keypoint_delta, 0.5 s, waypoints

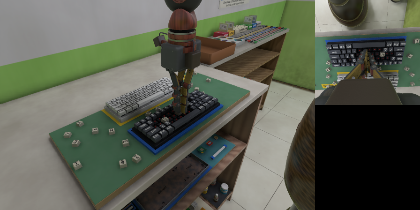R 50 297 448, -1 100 0, -74 0 -67, 0. Camera 364, -2 54 84, 100 3 0

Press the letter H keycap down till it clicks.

R498502500513500510489501489
